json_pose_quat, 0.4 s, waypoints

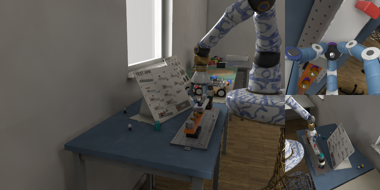R 345 114 132, 0 1 -100, -100 -1 0, 20, tips 0 -17 146, 15 8 146, -18 9 146. Base. Camera 154 1279 445, 38 -89 -24, -92 -39 -2
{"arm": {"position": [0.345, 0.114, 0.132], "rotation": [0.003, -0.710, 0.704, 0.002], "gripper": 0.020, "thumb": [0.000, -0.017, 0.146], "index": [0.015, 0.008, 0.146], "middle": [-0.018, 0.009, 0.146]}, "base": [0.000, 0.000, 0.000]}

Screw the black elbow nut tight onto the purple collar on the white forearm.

{"arm": {"position": [0.344, 0.115, 0.133], "rotation": [0.003, -0.793, 0.609, 0.002], "thumb": [0.000, -0.018, 0.146], "index": [0.016, 0.009, 0.146], "middle": [-0.019, 0.009, 0.147]}}
